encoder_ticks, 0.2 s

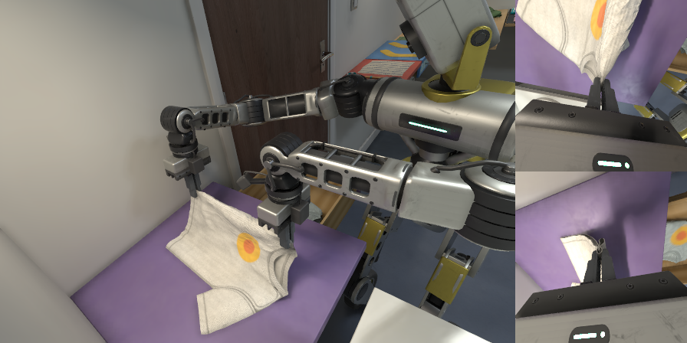R joints 67 61 -46 85 -104 106 -82, 482 -411 256, 9 2 -100, -98 -16 -10, 5. L joints 99 -7 -92 72 95 -90 -2, 433 -108 254, 8 1 -100, -98 -17 -8, 4. Torso joints 338. Base. Camera 683 194 719, -46 -67 -58, -75 64 -15
2809,2744,1522,3017,861,3257,1110,5,3177,1973,1005,2868,3129,1027,2028,4,338,0,0,2048

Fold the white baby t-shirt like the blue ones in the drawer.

2814,2770,1540,3065,884,3271,1140,6,3204,1982,1018,2900,3130,1007,2040,6,338,0,0,2048
